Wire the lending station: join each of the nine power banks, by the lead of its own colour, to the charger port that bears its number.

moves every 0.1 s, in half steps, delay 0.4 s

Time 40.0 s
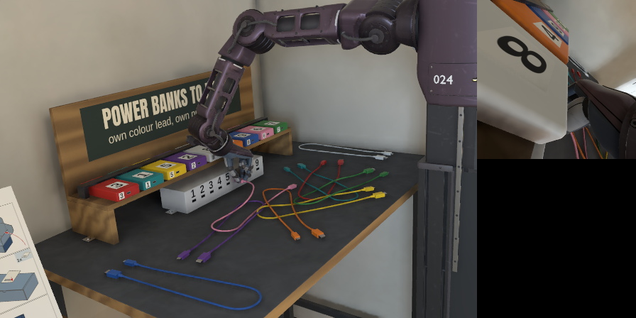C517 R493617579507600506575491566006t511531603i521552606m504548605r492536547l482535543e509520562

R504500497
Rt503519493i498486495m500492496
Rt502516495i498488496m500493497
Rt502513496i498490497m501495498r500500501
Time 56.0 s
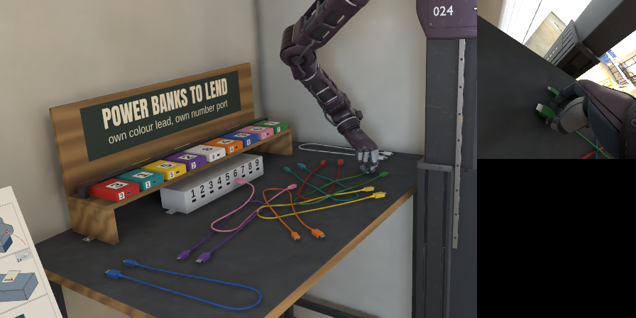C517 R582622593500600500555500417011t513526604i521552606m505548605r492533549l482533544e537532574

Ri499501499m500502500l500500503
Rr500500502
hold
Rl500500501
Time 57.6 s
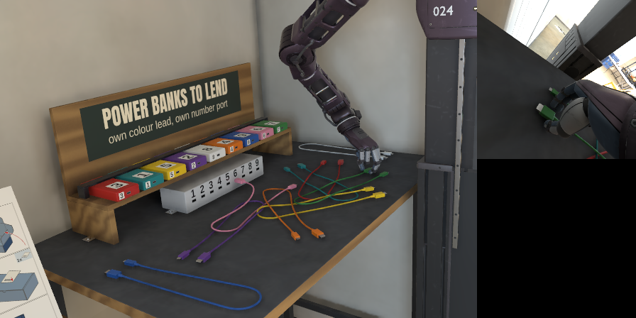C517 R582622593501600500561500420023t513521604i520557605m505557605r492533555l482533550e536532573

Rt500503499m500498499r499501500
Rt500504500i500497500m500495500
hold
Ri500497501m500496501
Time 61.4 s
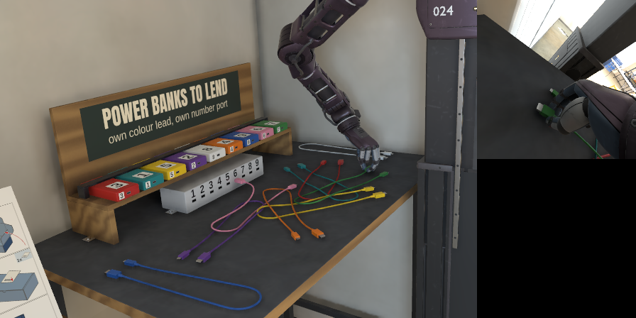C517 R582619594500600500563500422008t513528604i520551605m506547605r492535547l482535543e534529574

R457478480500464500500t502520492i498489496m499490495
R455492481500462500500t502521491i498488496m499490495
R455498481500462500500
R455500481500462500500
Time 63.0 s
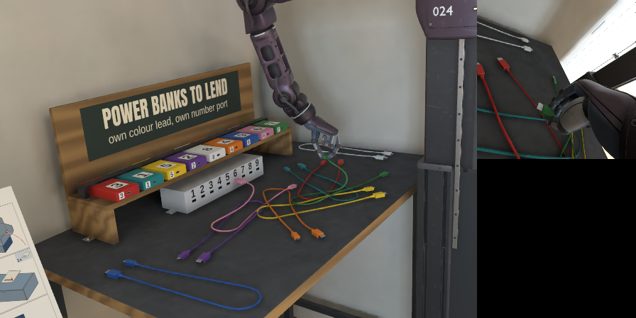C517 R549605581500600500600500506007t513529604i521551605m507547605r492536547l482535543e514497568

R455498481502462502500
R455500481500462502500
R457500480500462500500
R457500482500462500500
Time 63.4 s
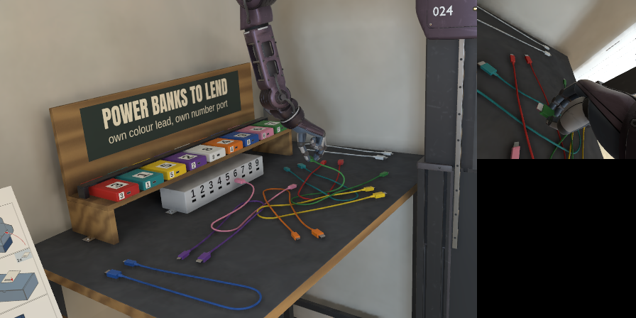C517 R539605577500600500594500534008t513528604i520551605m505546605r492536547l482535543e513496567

R457500480500462502500
R457502480500462502500
R459512482500464500500
R465524485502470500500
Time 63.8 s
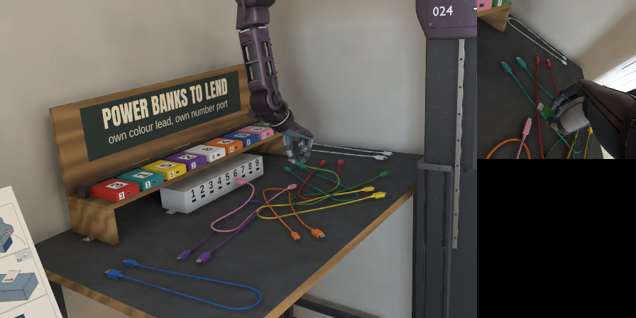C517 R530606574500600500581500559008t513528604i520551605m505546605r492536547l482535543e512496566

R480532489502482500500
R493532493
R502520498
hold
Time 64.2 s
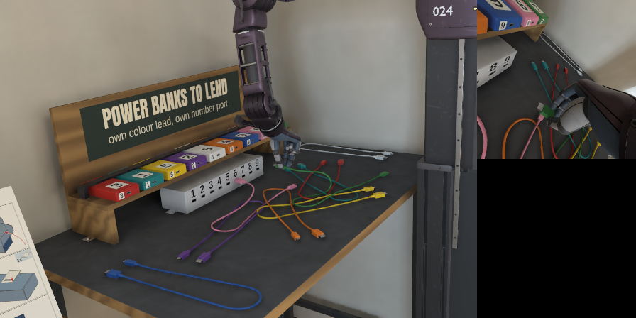C517 R521608571500600500563500578008t513528604i520551605m505546605r492536547l482535543e511500564

hold
hold
R487500508500504500500
R473504520500510500500
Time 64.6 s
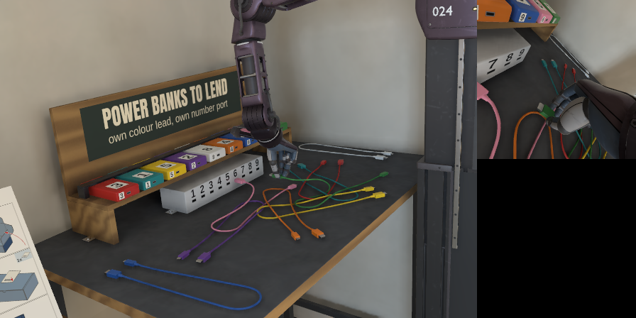C517 R520613570500600500561500579008t513528604i520551605m505546605r492536547l482535543e511505562

R453508536502518498500
R440510544503522495500
R444514541504518497500t502517494i499490497m500492496
R455516533502510500500t502519493i499489496m500491495e499536480
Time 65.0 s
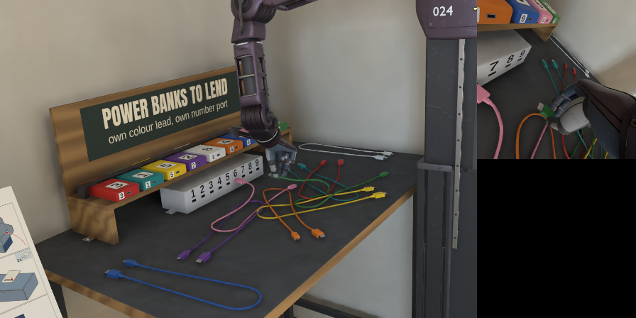C517 R517613572500600500564500577008t513528604i520551605m505546605r492536547l482535543e511505562

R469510523t502521492i498488496m499490495e500528484
R478504514t502523491m499489494e500518488
R491500507t502519493i498490496m499491495
Rt502516495i498491497m500493497
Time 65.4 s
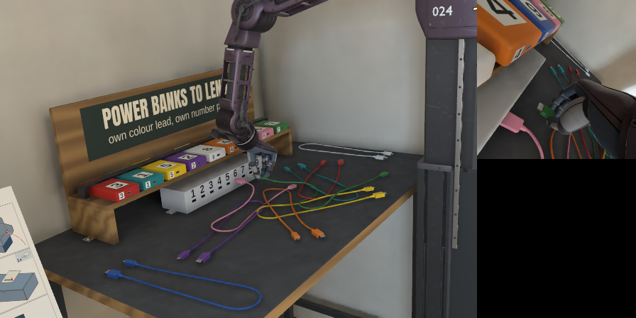C517 R505616581503600502573497569008t513528604i520550606m506546605r492536547l482535543e511511559

hold
hold
R498500502m500493496
R495500505
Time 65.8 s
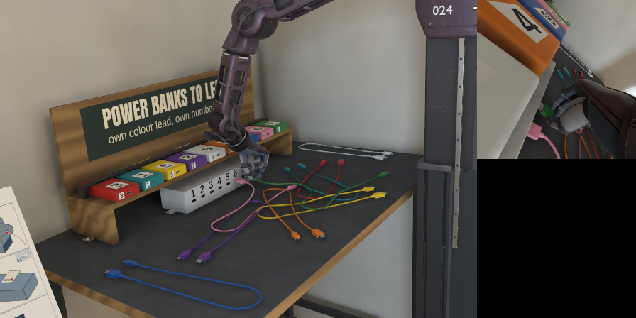C517 R502617583503600502573497569007t513528604i521551606m505546605r492536547l482535543e511513557

R493498505
R493498505
R492498503
R492496503t501517493i499489496m499492496
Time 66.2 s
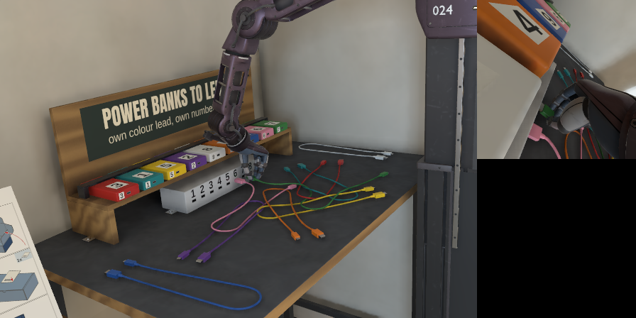C517 R502617584502600502573497569007t513528605i520551606m505546605r492536547l482535543e511513557

Rt502519493i498488496m499491496
Rt503521491i498487495m499490494
Rt504522491m500489494
Ri498486495
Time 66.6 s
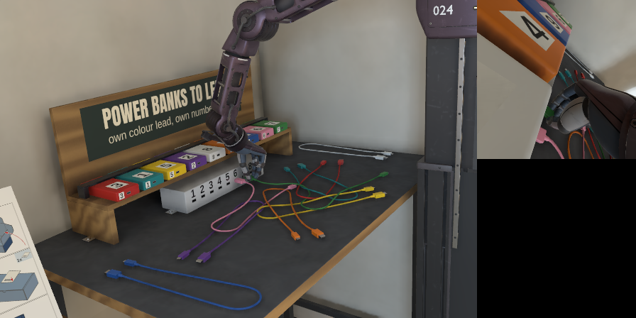C517 R501617585503600502573497569007t512529604i520551606m505546605r492536547l482535543e511514557

hold
R494496503502500502500t505525489i497484494m499487493
R492496503504500499500t506534480i495479490m498482489
R490498503506500497500t507535479
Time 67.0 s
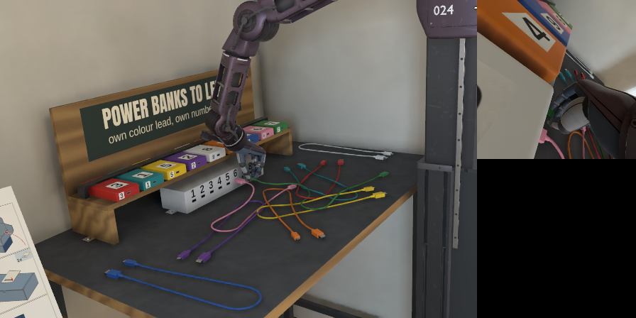C517 R501617585503600502573497569007t512529604i520551606m505546605r492536547l482535543e511515557

R494500499507500495500t504524484m500489493
R497498494t503514491i496490495m500496498
R497498494504500497500t498484510i500504504m501510508r500498508l501498508
R498498498t498486509
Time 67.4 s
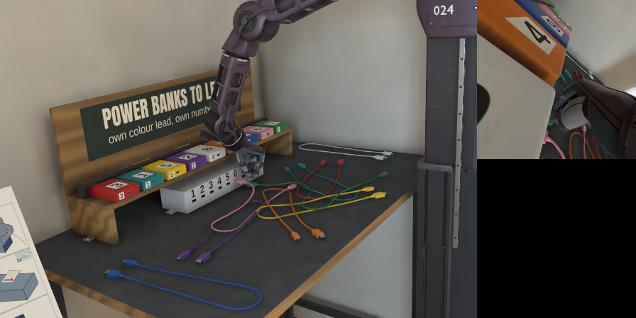C517 R499617586504600504573494568000t514548596i520541602m504533598r492536547l482535543e511516556

R498498500t499488508i500501503m501509507r500498507
Rt500499501i498496498m500502502r500500502l500500501
Rt501500500i498494497r500500497l500500498
Rt499492503i499497499m500505503r500500497l501500498
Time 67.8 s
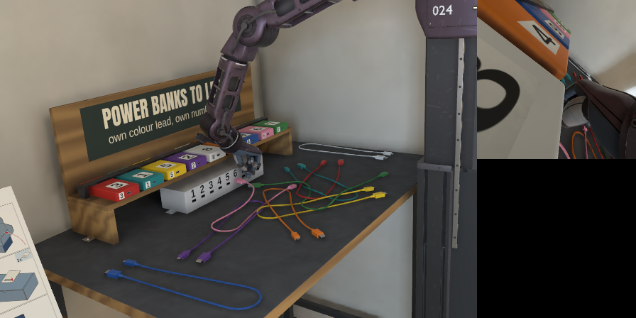C517 R498617586506600507573491568000t513547599i521543605m504534600r492534553l482533548e511518555

R504494497t499491503i500499500m500506503r500500498
R509482493t498485504i501503502m500511504r500500501
R513474490500496500500t498478504i501509501m500519504l500500501
R515478492500488500500t498474504i500513501m500522504r500500502
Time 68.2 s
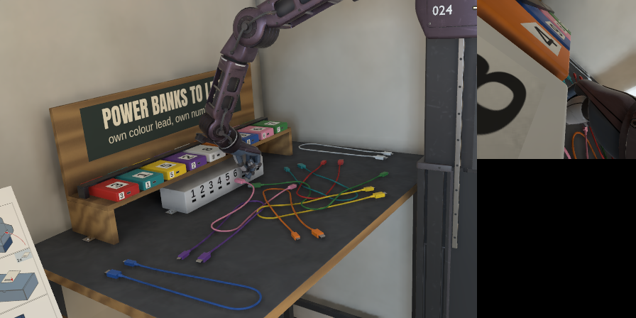C517 R498617586506600507573491568000t513548599i521543605m504534601r492534553l482533548e511518555

R515486494498478502500t497476504i500513501m500521504l500500501
R513490494496468503500i499507500r500500502l500500501
R516492496496464503500t500496500m501503500
R517492493496462503500
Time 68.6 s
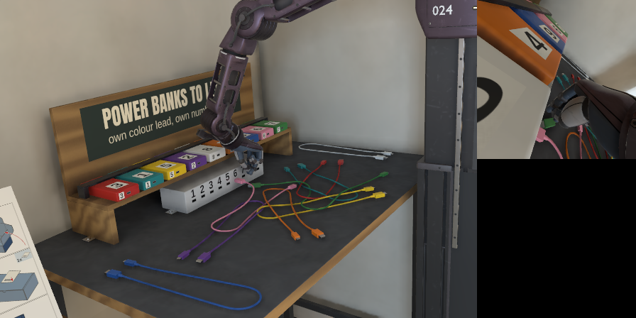C517 R500613585506600507570491571003t513534602i522550607m504548604r492534554l483533549e510512557

R517492493496464501500t501500501
R516492496496464501500i500500499
R516494496496462501500i499500499m500499501
R516494496496462503500
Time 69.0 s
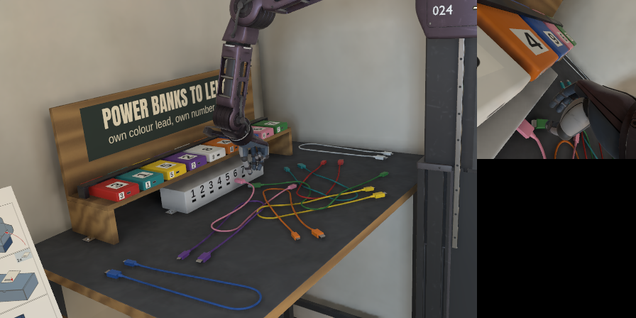C517 R503612584502600505550494586023t512522603i521557607m505557605r492534555l483533550e510506560

R516494496496462501500
R516492496496466501500
R513494494496470501500
R509496495498478500500
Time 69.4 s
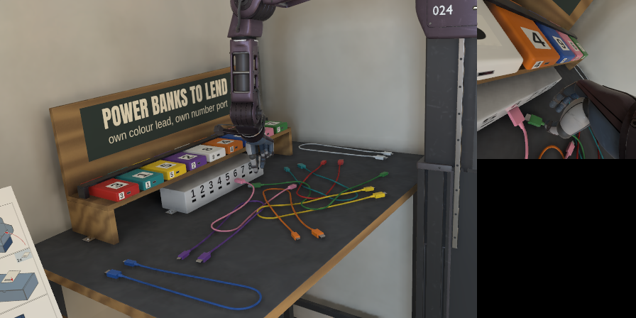C517 R506610583500600503525497597022t512522604i520557606m505557605r492534556l483533550e511502563

R506496497500486500500
R504498497500492500500
hold
R502500498500500500500
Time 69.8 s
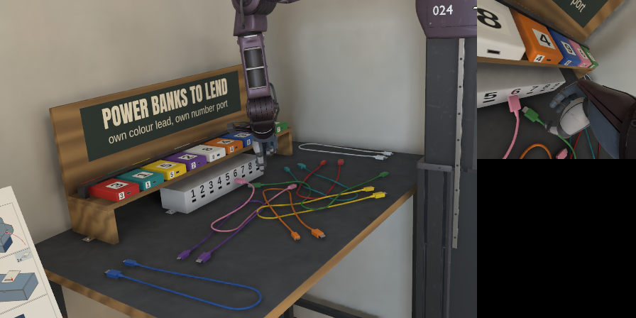C517 R508609582500600500503500600022t512522604i520557606m505556606r492534556l483533550e512500564

hold
R498502500500502500500
R492514501500506500500
R486526502500508500500
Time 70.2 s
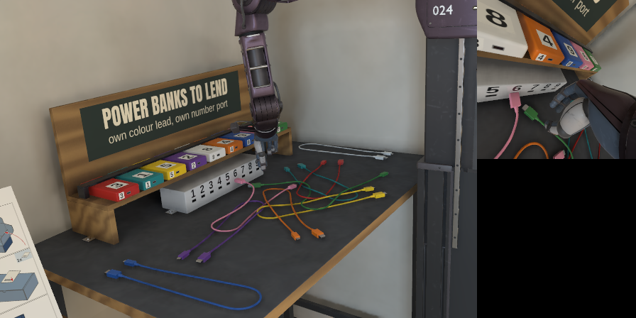C517 R509609582500600500499500600022t512522604i520557606m505556606r492534556l483533550e512500565

R482538503500510500500
R484542502502510500500
R492536499
R500528498500502502500
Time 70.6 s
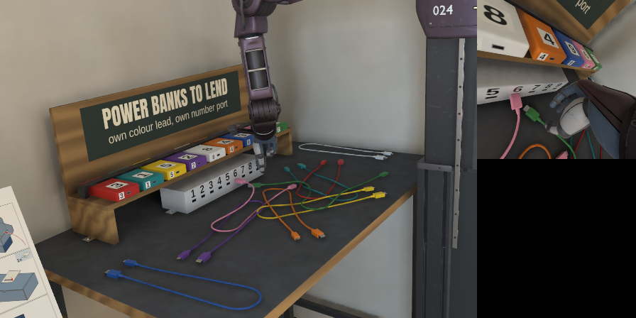C517 R507612583500600500503500600022t512522604i520557606m505556606r492534556l483533550e511503563

R502520498
R502512500500500500500
hold
R502500498
